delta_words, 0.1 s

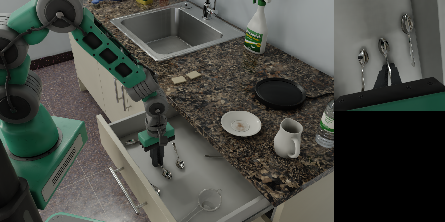R -42 845 778, 0 100 0, -86 0 -51, 10. Camera 857, -1 62 78, 100 1 0

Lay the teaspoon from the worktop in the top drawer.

R right 0 open 14
